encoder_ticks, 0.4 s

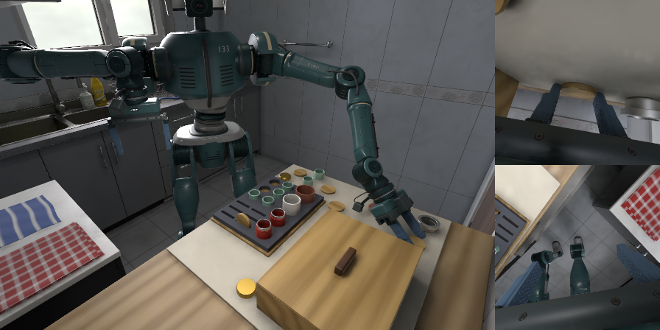R joints 104 55 -96 124 -80 91 -111, 367 -200 245, 0 0 -100, -1 -100 0, 110. L joints 79 45 -122 65 -154 33 -77, 649 447 23, 69 32 -64, -42 91 0, 49. Torso joints 425. Base. Camera 1050 -77 534, -86 19 -48, 23 97 -3
3235,2674,960,3456,1139,3080,784,110,2944,2557,660,2783,299,2421,1174,49,425,0,0,2048

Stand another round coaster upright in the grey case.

3235,2674,960,3457,1139,3080,784,110,2992,2582,655,2844,347,2458,1137,41,425,0,0,2048
